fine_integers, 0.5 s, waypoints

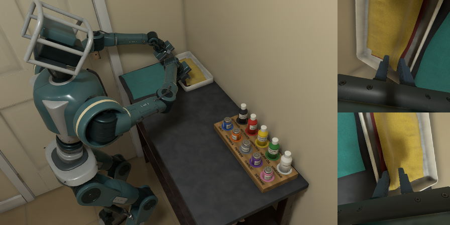R 646 89 840, 51 19 -84, 86 -21 47, 22. L 693 274 847, 48 -8 -87, -85 20 -49, 22. Base. Camera -149 -1012 1897, 37 62 -69, 80 -59 -11
64566,8949,83988,21637,18444,7819,2233,69343,27358,84661,-17160,21518,-5287,2238,0,0,0

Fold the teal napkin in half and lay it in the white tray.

63036,9125,87843,22860,19236,7539,3370,67857,27768,88543,-17710,22006,-3538,3375,6,9,5
